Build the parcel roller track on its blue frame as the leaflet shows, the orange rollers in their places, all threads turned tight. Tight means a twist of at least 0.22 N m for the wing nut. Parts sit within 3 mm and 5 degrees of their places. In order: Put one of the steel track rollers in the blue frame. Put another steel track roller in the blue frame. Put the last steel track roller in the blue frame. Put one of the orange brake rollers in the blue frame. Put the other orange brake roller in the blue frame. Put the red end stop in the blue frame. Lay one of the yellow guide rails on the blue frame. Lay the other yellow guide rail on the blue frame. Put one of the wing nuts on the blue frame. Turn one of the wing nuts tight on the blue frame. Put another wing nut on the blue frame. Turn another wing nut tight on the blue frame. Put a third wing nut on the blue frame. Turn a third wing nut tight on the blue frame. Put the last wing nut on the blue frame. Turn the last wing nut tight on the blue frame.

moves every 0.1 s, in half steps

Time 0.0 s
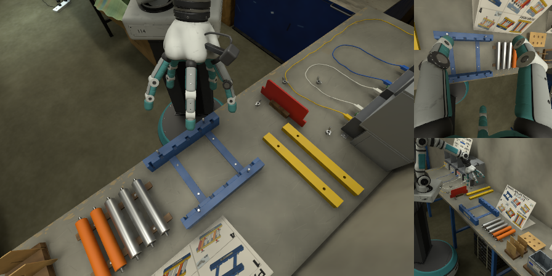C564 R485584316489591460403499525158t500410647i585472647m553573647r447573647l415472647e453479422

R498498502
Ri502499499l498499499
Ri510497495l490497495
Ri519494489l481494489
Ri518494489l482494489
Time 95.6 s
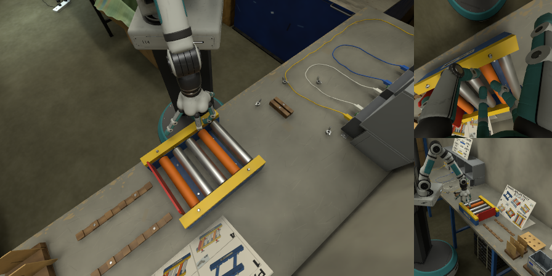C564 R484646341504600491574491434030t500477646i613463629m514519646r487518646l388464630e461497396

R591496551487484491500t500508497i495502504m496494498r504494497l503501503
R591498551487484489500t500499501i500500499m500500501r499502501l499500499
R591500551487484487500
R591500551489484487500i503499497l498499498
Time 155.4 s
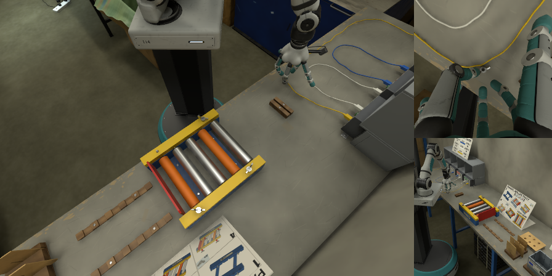C564 R576665410506600503411506455032t500476647i611464631m514519647r486519646l387464629e514519419

R498516500
R500536500
R500542500
R500538500
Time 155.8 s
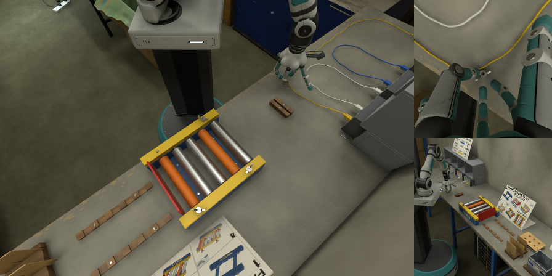C564 R577671410506600503411506455032t500476647i611464631m514519647r486519646l387464629e517523418

R498532500
R498526500t500502500i502499498m499499500r501499500
R498514500t500505500m497496500r503496500
R498506500t500508500m495493500r505493500
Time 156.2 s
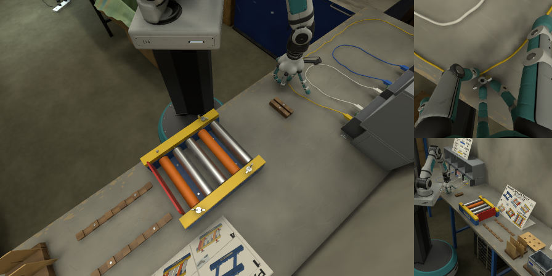C564 R577677410506600503411506455029t500478647i611464631m513518647r487518647l387464629e520527417

Rt500510500m493491500r506491500
Rt500503499m499498499r501498499l501500501
Rt500506497i499500500m497496497r503496497l502501502
Rt500509494i497501503m495494495r505494495l505501504
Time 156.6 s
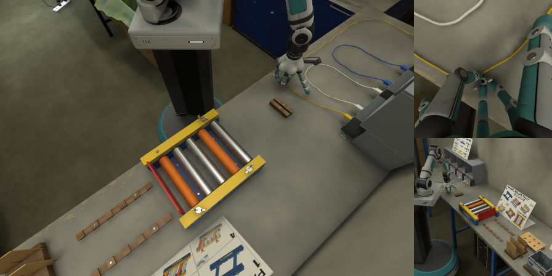C564 R577677410506600503411506455016t500484646i611464631m509513646r490513646l388464629e520527417

Rt500511494i494502505m495493495r506493495l506502505
Rt500509495i494502505m495493496r505493496l506502505
Ri494502504l506502505
Ri495502504r504492496l506502505
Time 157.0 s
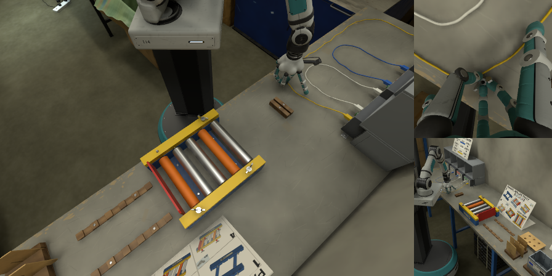C564 R577677410506600503411506455013t500486645i603467638m508512646r492513646l394466635e520527417

R498484500i496501503l506502504
R498462500500502500500i495501503l506502504
R494438498500506500500i499500501l507502504
R490416493500510500500l507502504
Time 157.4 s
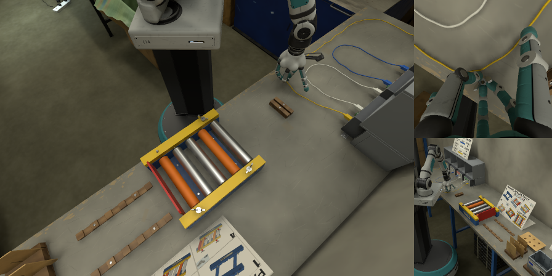C564 R576670410506600502410506456013t500486645i598468641m508512646r491512646l402468640e517522418

R483404485500514500500i499501501l507502504
R472404474500518500500i499501501l506502503
R459416461500518498500i500501500l505502503
R445432450498518496500
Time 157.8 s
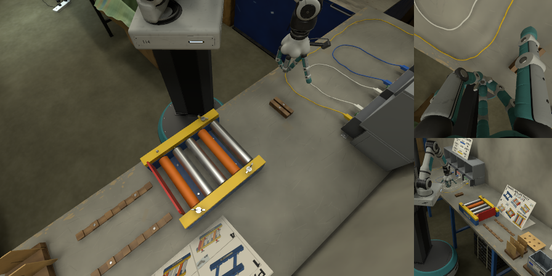C564 R571650404508600502406508468013t500486645i599468641m508512646r491512646l409470644e503509418

R434450441496516494500
R429470435495516490500
R425486430493516487500
R423494428491514487500
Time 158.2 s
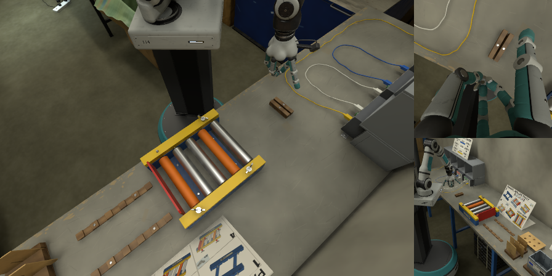C564 R556643390515599497403514479013t500486645i596470643m508512646r491512646l411471645e488500415

R421498430489514489500
R421500432487514489500
R421498432487514491500
R421498432488514493500
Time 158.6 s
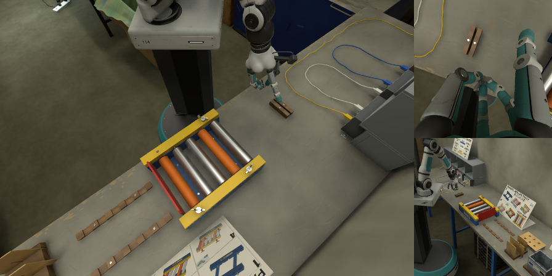C564 R540643374523596487403521488013t500486645i596470643m508512646r491512646l411471645e478496412

R419500434490514497500
R417500434494514502500
R416498436496514504500
R414498436496514504500
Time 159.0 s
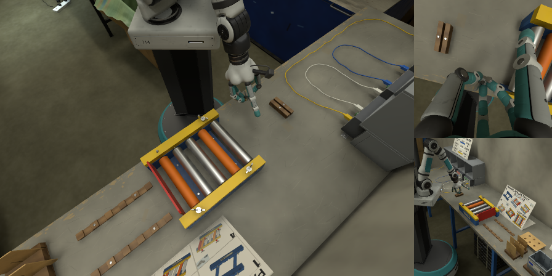C564 R522643360522596480402522497013t500486645i596470643m508512646r491512646l411471645e471495409

R412500439496514504500
R412498441496514506500
R410498441498514506500
R408500443500514506500
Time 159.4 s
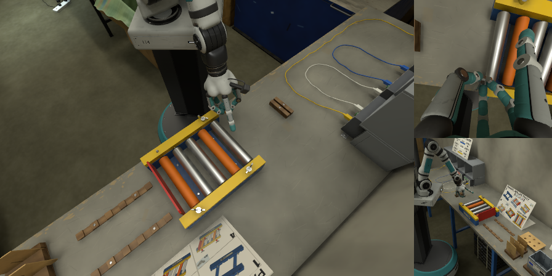C564 R504642347517596476402519507013t500486645i596470643m508512646r491512646l411471645e465495406

R406500445503514508500
R406498447507514509500
R405498449509514509500t500508496i503498498m497493496r504491495
R405498451512512507500
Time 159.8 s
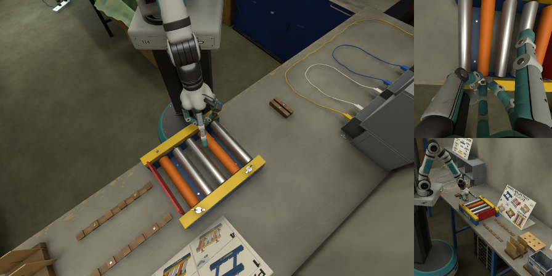C564 R484642336510597479403514518013t500486646i596469642m508512646r491512646l411471645e459495400

R405498451516512505500
R405500451518514505500
R405500451516514503500
R405500453514514501500
